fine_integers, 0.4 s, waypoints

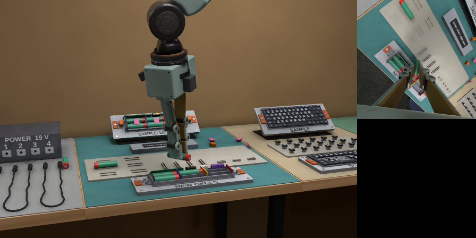R 776 -281 80, -13 -13 -98, -70 -69 19, 16. Base. Camera 1064 738 421, -26 -93 -24, -96 27 0
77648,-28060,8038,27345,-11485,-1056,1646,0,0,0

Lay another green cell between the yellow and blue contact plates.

76011,-23584,7778,28901,-2508,-301,996,1,9,-2
